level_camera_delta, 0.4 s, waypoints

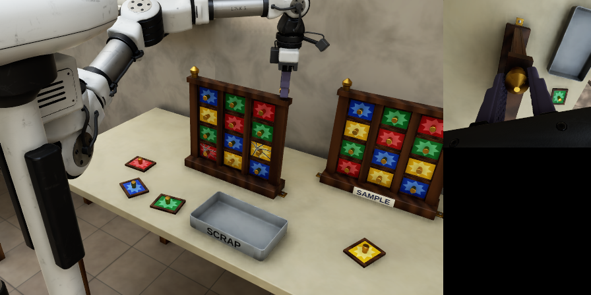R 176 364 973, 0 100 0, -12 0 -99, 26. Base. Camera 697, 1 49 87, 100 -2 0

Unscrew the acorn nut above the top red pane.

R501500500500498500515
